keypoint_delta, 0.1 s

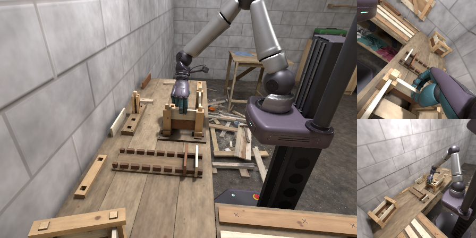R 36 471 872, 2 100 0, -13 1 -99, 5, tips 15 37 124, 24 57 125, 6 58 125, -10 43 56, -22 42 50. Base. Camera 606, 1 51 86, 100 -3 0

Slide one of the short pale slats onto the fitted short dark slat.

R500501500499501495500501505t500506498i498496498m500497498r500500500l501499500 B500500500
